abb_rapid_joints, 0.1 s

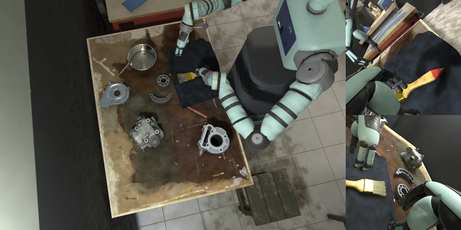R joints 44 22 -20 101 78 -103 22, 520 -66 108, -1 1 -100, 59 81 0, 32, tips 13 17 104, 17 62 106, 4 62 105. L joints 55 54 -62 118 72 -60 29, 428 72 57, 0 0 -100, -46 89 0, 42, tips 13 -13 104, 18 -67 105, 4 -69 105. Torso joints 210. Base. Camera 633 538 1145, -3 -26 -97, -100 10 1
T_ROB_R: MoveAbsJ [44.1,21.7,-20.3,101.5,77.5,-103.1,21.7], vmax, fine, tool0;
T_ROB_R: g_MoveTo 31.5;
T_ROB_R: Set_thumb [12.8,17.5,104.5];
T_ROB_R: Set_index [17.4,61.6,105.7];
T_ROB_R: Set_middle [3.8,61.6,105.1];
T_ROB_L: MoveAbsJ [55.4,53.5,-62.2,118.1,71.9,-59.8,29.0], vmax, fine, tool0;
T_ROB_L: g_MoveTo 42.4;
T_ROB_L: Set_thumb [12.7,-13.0,104.3];
T_ROB_L: Set_index [17.6,-67.5,105.5];
T_ROB_L: Set_middle [3.5,-68.6,105.4];
Set_torso [209.6];
Set_base [0.0,0.0,0.0];

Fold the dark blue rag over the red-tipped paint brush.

T_ROB_R: MoveAbsJ [46.7,17.4,-23.5,97.3,72.8,-100.3,21.1], vmax, fine, tool0;
T_ROB_R: g_MoveTo 31.9;
T_ROB_R: Set_thumb [12.7,17.7,104.5];
T_ROB_R: Set_index [17.5,61.0,105.8];
T_ROB_R: Set_middle [3.6,62.0,105.2];
T_ROB_L: MoveAbsJ [49.8,56.7,-60.6,126.5,62.5,-64.4,44.3], vmax, fine, tool0;
T_ROB_L: g_MoveTo 39.0;
T_ROB_L: Set_thumb [12.7,-15.0,104.8];
T_ROB_L: Set_index [17.6,-65.0,105.5];
T_ROB_L: Set_middle [3.5,-67.1,105.4];
Set_base [0.0,-0.1,0.0];
